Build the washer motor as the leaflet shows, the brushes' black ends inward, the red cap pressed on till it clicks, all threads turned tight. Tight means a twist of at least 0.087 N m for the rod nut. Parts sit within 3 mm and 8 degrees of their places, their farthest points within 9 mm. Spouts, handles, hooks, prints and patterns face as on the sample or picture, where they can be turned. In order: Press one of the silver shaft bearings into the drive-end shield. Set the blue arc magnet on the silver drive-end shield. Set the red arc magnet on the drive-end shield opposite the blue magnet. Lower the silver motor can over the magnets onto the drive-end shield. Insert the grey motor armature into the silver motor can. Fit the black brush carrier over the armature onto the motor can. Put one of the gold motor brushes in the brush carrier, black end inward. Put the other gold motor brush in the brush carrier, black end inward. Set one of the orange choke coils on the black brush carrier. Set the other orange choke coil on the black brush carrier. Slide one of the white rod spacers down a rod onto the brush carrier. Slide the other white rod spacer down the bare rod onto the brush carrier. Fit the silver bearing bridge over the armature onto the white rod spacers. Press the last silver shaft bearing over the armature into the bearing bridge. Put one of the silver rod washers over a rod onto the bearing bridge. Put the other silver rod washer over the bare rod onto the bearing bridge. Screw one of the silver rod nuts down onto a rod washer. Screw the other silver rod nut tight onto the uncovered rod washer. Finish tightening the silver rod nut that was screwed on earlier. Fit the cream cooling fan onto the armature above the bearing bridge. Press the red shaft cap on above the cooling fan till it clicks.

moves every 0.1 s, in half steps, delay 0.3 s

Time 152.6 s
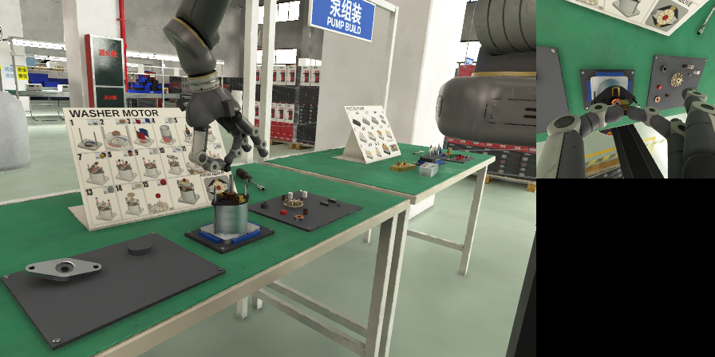C514 R479547448522595524564467570004t500485658i530600675m500512660r470594676e514426368

hold
hold
hold
hold
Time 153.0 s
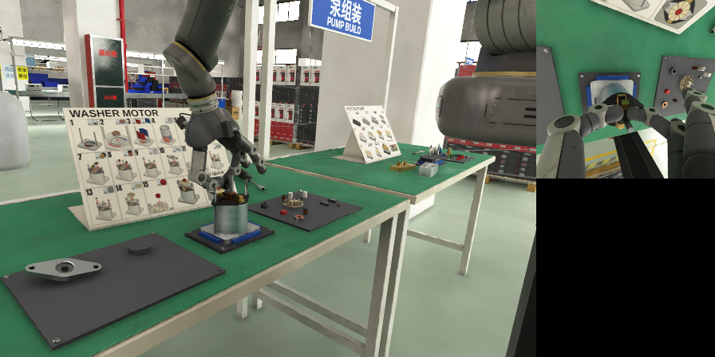C514 R479556448522595524564468570004t500485658i530600675m500512660r470594676e511431368

R500500500
R500504500
R500510502
R500512502
R500510500
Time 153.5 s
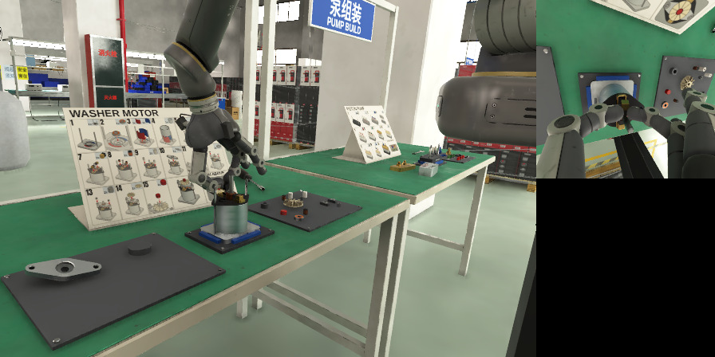C514 R479556448521595524564468570004t500485658i530600675m500512660r470594676e511431369

R498508498
R498506498
R498502498498500500500
R498500498496500504500
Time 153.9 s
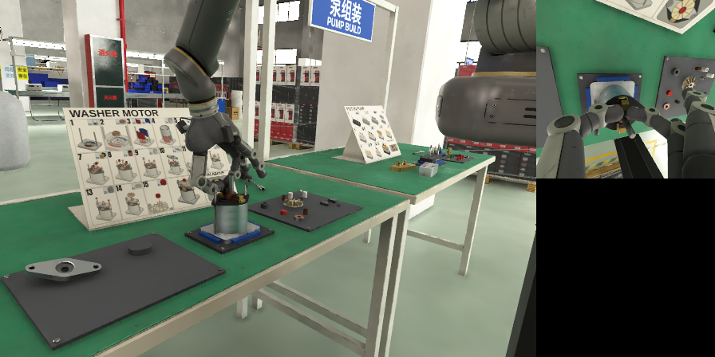C514 R479558449522595524564468570004t500485658i530600675m500512660r470594676e510432369

R500500500492500508500
R502500502487500513500
R502500504481502515500
R504502504479500517500
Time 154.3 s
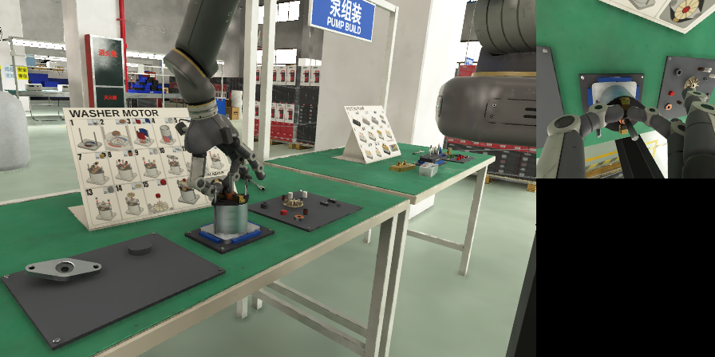C514 R478559448520595523564470570004t500485658i530600675m500512660r470594676e510432370

R504504504485500515500
R502506502
R502508502
R500510500
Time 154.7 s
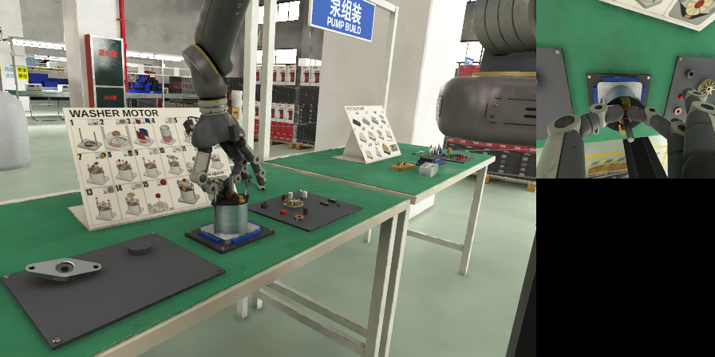C514 R478559449510599510567486573004t500485658i530600675m500512660r470594676e512423381

R500510500
hold
hold
R500502500
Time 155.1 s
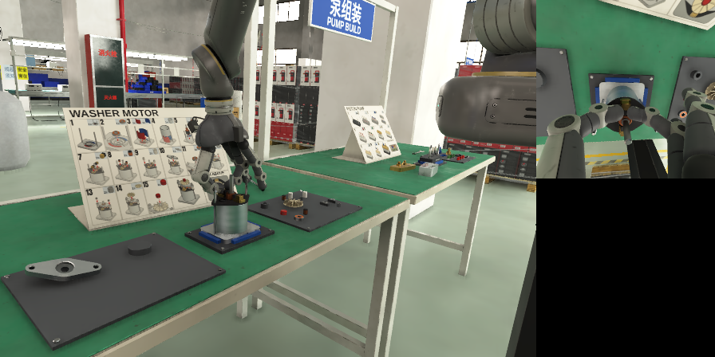C514 R479560449507599508567490573004t500485658i530600675m500512660r470594676e512422384

R500500500t500507496m500488494
Rt500503498m500496498
R500498500t500499500m500501500
Rt500498500m500502500
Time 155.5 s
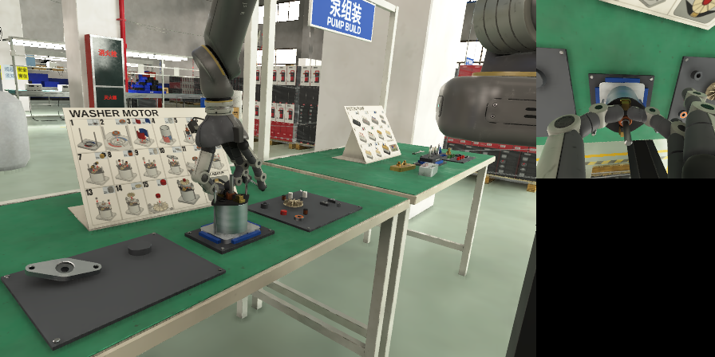C514 R478560449507599508567490573004t500485658i530600675m500513660r470594676e512422385

Rt500496500m500504500
Rt500496500i500506497m500504500r500507497
Ri500513491r500518490
Ri500517488r500518490
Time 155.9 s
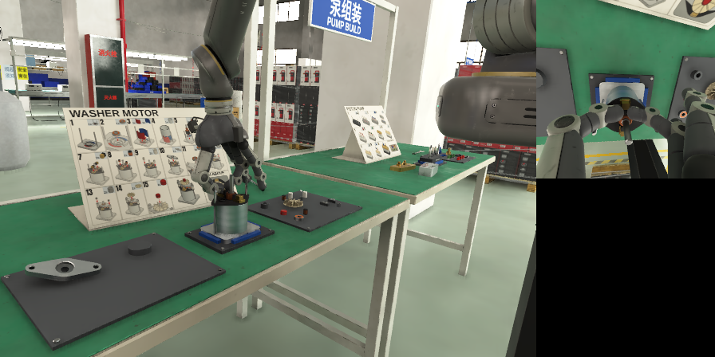C514 R478560449507599508567490573005t500484658i530600675m500513660r470594676e512422384

Ri500514490r500516490
Ri500513490r500512492
Ri500508493r500510493
R500490500r500508493
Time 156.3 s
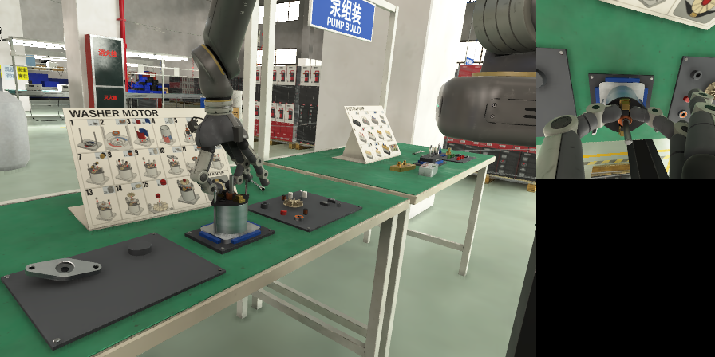C514 R478560449507599508567490573012t500481658i530610668m500517660r470608669e512422384

R500478500i500505496r500505495
R502460502i500503497r500503497
R508448506i500503497
R533448520498498500500i500505496
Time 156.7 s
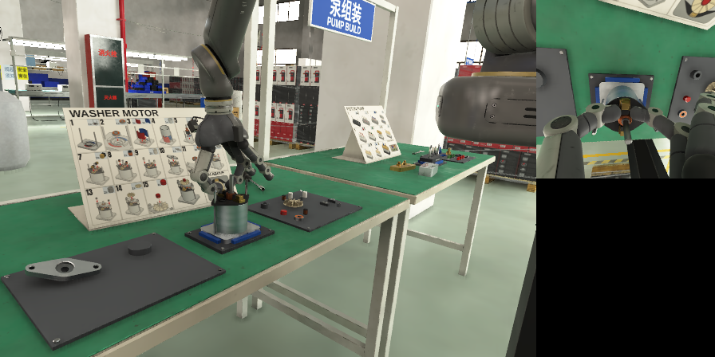C514 R478559449507599508567490573013t500481658i530620661m500517660r470621660e513421384

R560458539496496500500i500503497r500501500
R577474552496494502500i500503497
R581486553498494502500i500505496
R581492551498496502500i500503497
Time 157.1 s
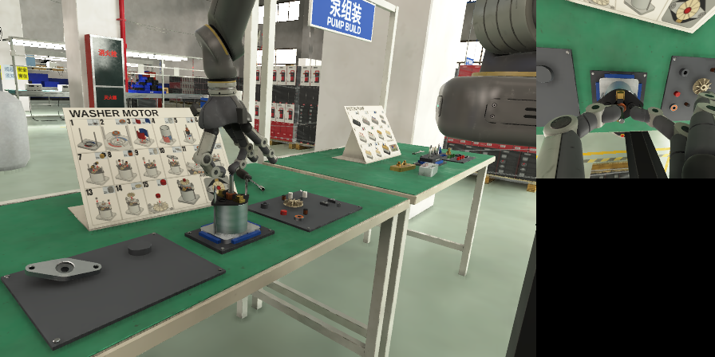C514 R482549450506600507567490574013t500481658i530619662m500517660r470624657e517414384

R581496549496496502500i500506494
R581504551496494500500
R581510551498494500500i500505496
R579522550498496502500e514498565
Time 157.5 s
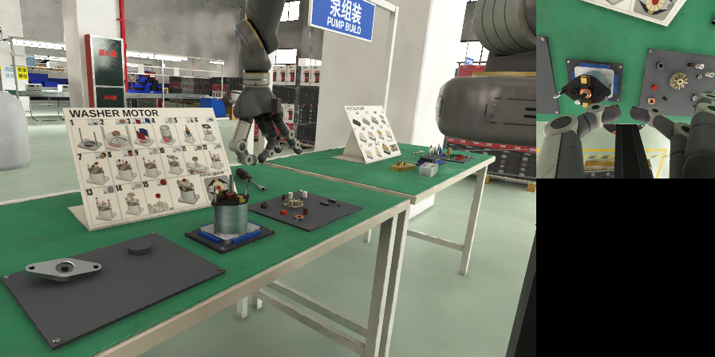C514 R499545462504600506564493577013t500481658i530620661m500517660r470625657e524405395

R573534546496496502500
R565552542496494502500i500504496
R554566537498494502500
R540572526498496502500
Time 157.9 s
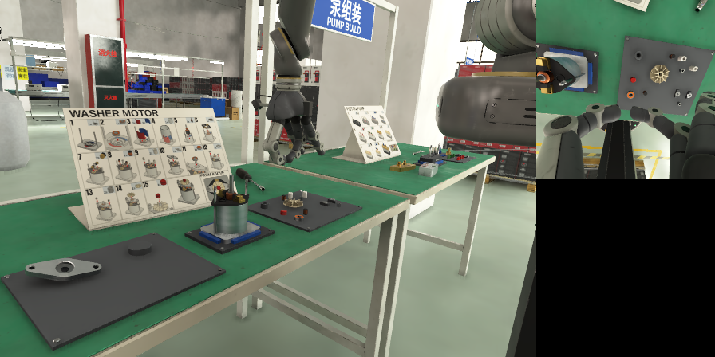C514 R516547473502600503561496579013t500481658i530621660m500517660r470625657e528402410

R525570515i500504496
R514560507500498502500
R506548504
R502532502500498500500
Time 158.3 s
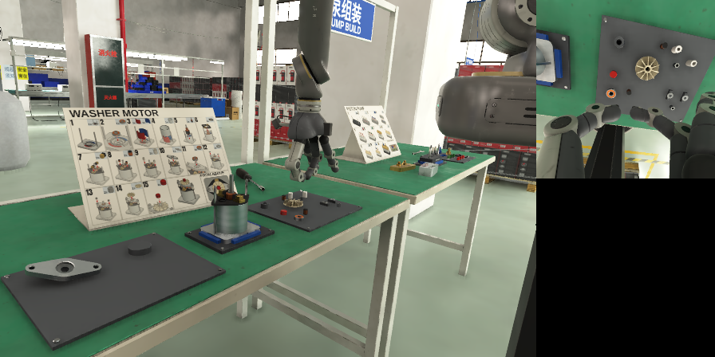C514 R528561481501600500557499582013t500481658i530621660m500517660r470625657e529408428

R500520500
hold
R502502500
R502500500
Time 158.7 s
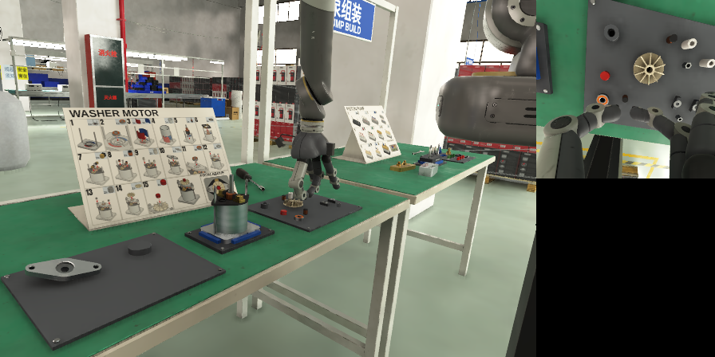C514 R531572482501600500556500583013t500481658i530621660m500517660r470625657e528415437

hold
hold
R500506500
R500514500500500502500
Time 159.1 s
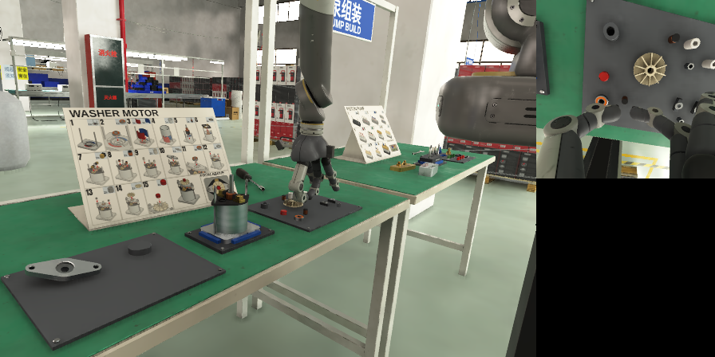C514 R531573482500600500556500583013t500481658i530621660m500517660r470625657e528416438

R500522500
R502524500
R500520500
R500516500
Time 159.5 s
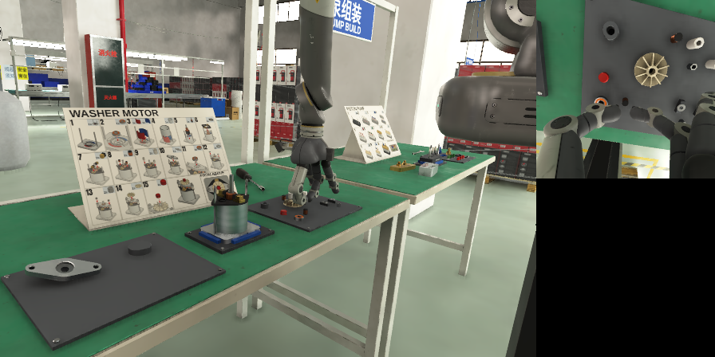C514 R531575482500600500556500583013t500481658i530621660m500517660r470625657e529416439

R500512500
R500508500
hold
hold
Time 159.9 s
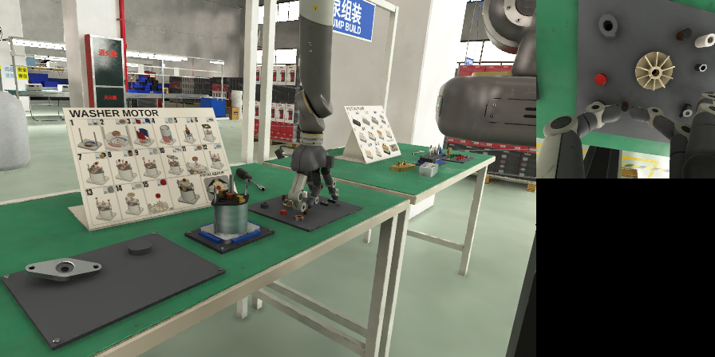C514 R531580482500600500556500583013t500481658i530621660m500517660r470625657e529420443

hold
R500500500t500505500i500503497m500495500
hold
Rt500505500m500495500
Rt500504500m500494500
Rt500500499m500497498
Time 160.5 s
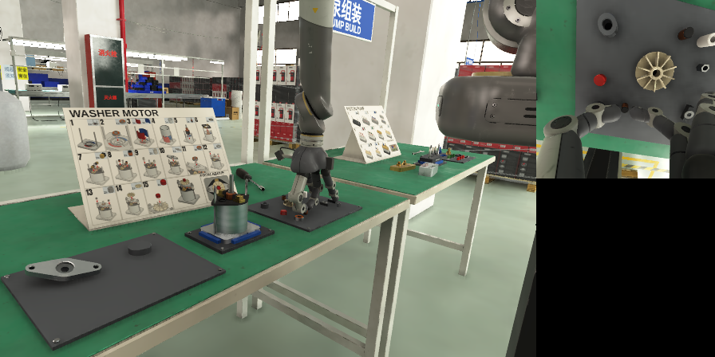C514 R531581482500600500556500583012t500481658i530621660m500516660r470625657e529420444

R500502500t500502498i500502498m500494497r500497502
Ri500500499m500495496r500496504
Rt500504498i500499501m500494497r500495504
Rt500505498i500499501r500492506
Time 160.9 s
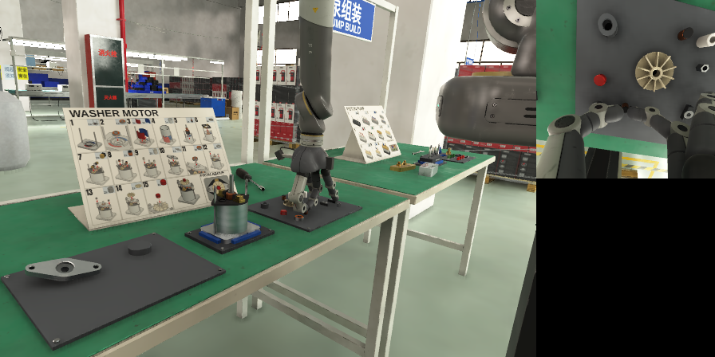C514 R531580482500600500556500583005t500484659i530620661m500512661r470625657e529420443

Ri500499500m500493497
Rt500506497i500499501m500492496r500492506
R500498500i500498502m500491496r500492505
R500490500i500494504m500490495r500492505
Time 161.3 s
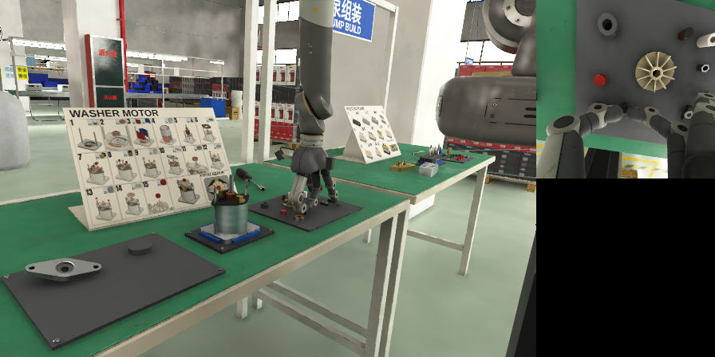C514 R531581482500600500556500583004t500484658i530617663m500512660r470619662e529420444

R500474500t500507496i500496503r500492505
R500456500500498500500i500496503m500489494r500494504
R498436498500490500500t500508495i500495503m500488493r500494504
R496418498500478500500i500496503m500487493r500494503
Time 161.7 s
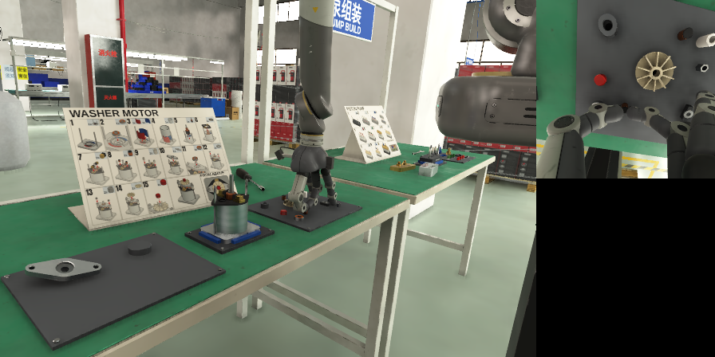C514 R531580482500600500556500583004t500484658i530615665m500512660r470609668e529420443

R494406494500470500500
R489404491498466498500t500509494i500496502m500486492r500495502
R481406487498464498500i500499500r500496502
R475414481500464498500
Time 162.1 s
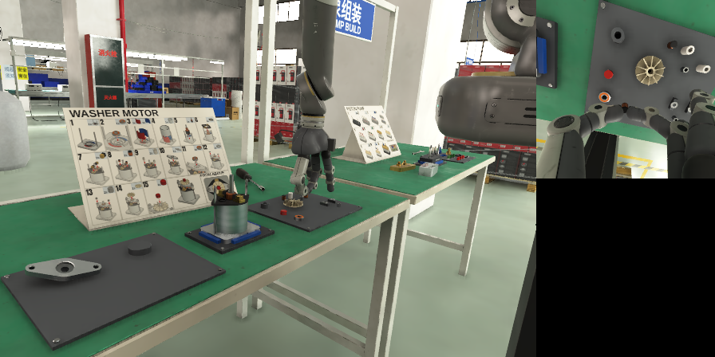C514 R530566482499600500549500587004t500484658i530609670m500512660r470602673e532410435

R464422474500464500500i500496502r500497502
R454432467498464500500i500493504
R446446461498464498500
R437462456498464498500i500495503r500499500
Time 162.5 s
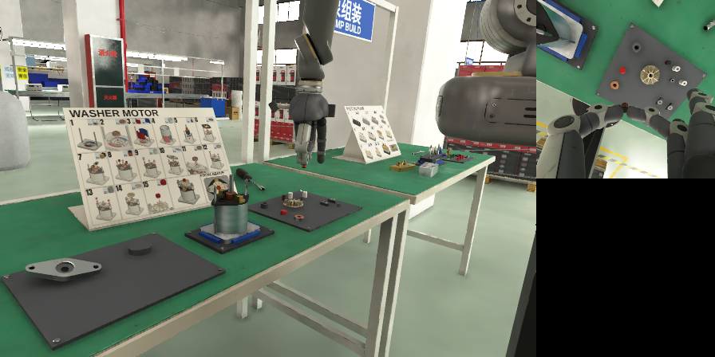C514 R526545479499600500524500597004t500484658i530607670m500512660r470597675e539396422

R431480450500466498500
R427492448500466500500
R425502446498464500500
R425512444498464500500
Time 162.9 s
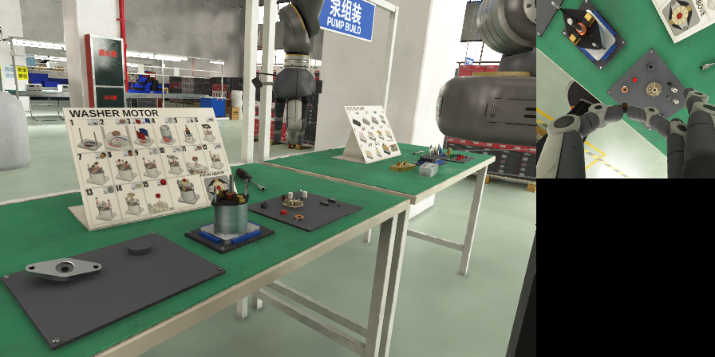C514 R515533470499600499496501600004t500484658i530600674m500512660r470595676e544390412

R427526446500466500500
R429544448500466500500e455534487
R446562461500472502500e450540497
R473576480498482502500
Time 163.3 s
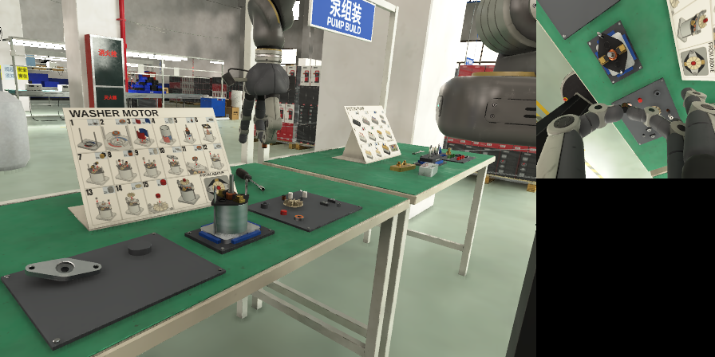C514 R499533458500600499470501595004t500484658i530599675m500512660r470595676e540391407

R494572494498490502500
R502560502
R502542502
R500526500
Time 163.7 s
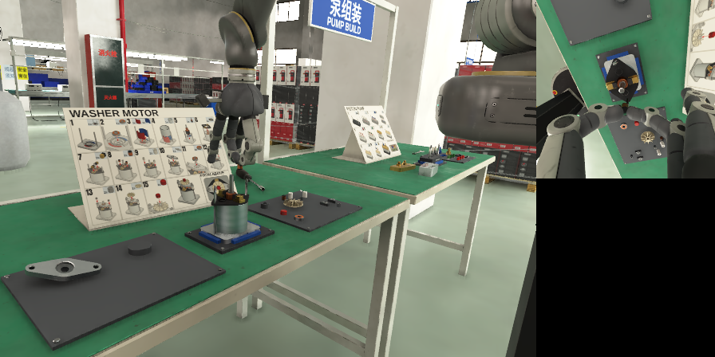C514 R487546450501600499450501587004t500484658i530599675m500512660r470595676e529400406

R500514500
hold
hold
hold
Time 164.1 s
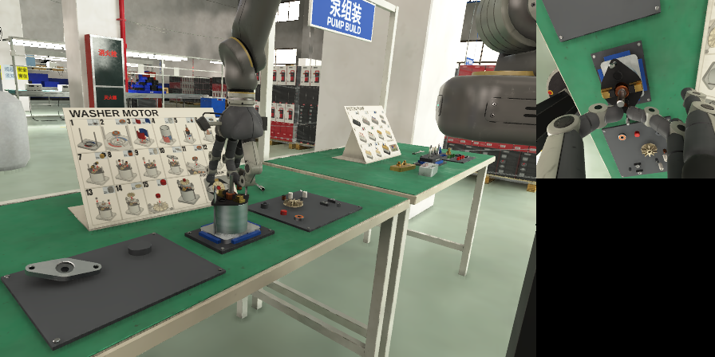C514 R487556450500600498449502586004t500484658i530599675m500512660r470595676e525405410

hold
R502502502502500498500
R502504502
R502508500
R502510500
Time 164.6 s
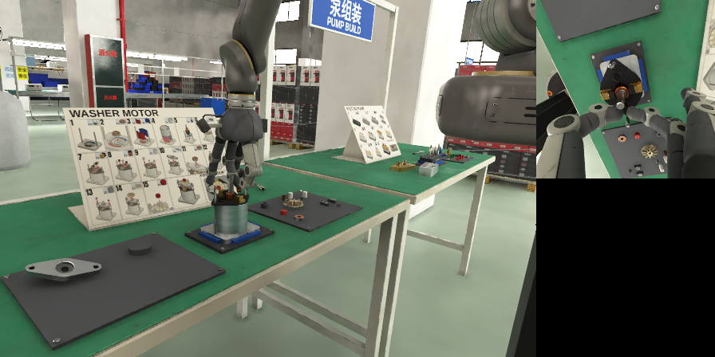C514 R487557450500600499449501586004t500484658i530599675m500512660r470595676e525406410

R500510500
R498510500
R500510500
R502508500
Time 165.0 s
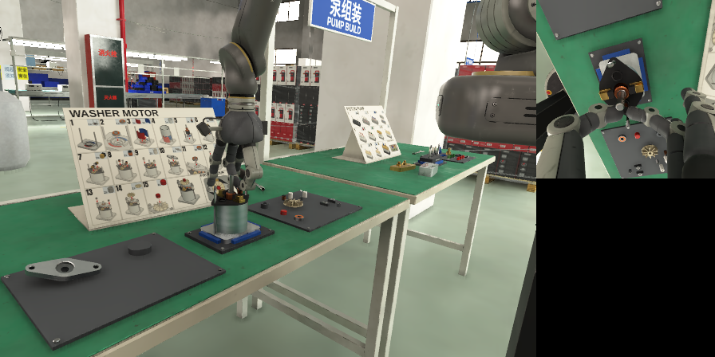C514 R487559450501600499449501586004t500484658i530599675m500512660r470595676e523407410

hold
R502506500
hold
hold
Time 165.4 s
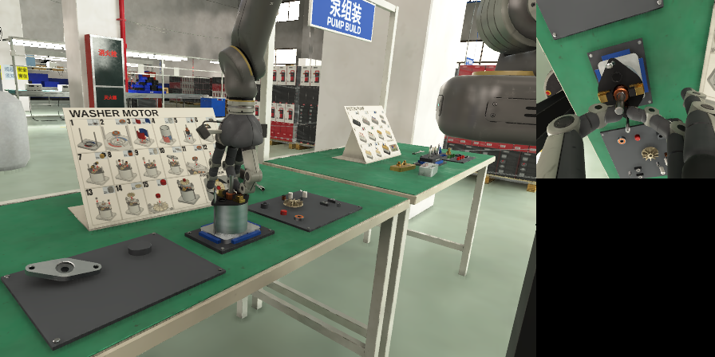C514 R487560450501600499449501586004t500484658i530599675m500512660r470595676e523408411

R502502500
R502500500t500507496m500490495
R502498500t500502499m500496499
Rt500499500m500501500
R500498500t500498500m500502500
Rt500496500m500504500
Ri500505497m500505500r500505497
